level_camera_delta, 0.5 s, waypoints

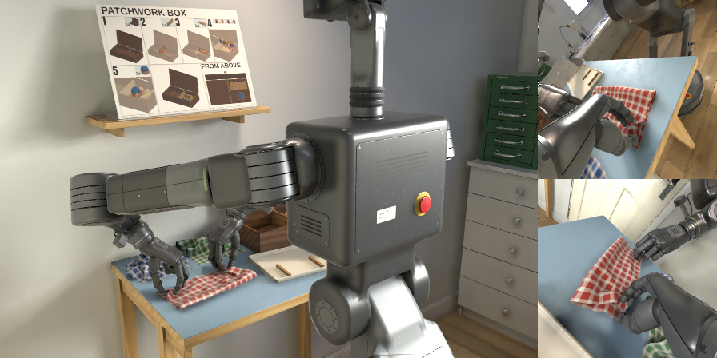R -130 584 1253, 0 100 0, -74 0 -67, 15, tips 15 32 124, 24 62 125, 6 62 125, -10 40 65, -22 40 58. L -267 585 1117, 0 100 0, -100 0 -5, 21, tips 15 -29 125, 24 -65 125, 6 -65 126, -10 -41 64, -21 -39 59. Base. Camera 604, 0 26 97, 100 2 0

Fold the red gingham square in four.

R502500502500500500514t500493500i500508500m500507500r500500500l501499502 L496500500500500500509t500505500i500496500m500496500r500500501l500500500 B500500500
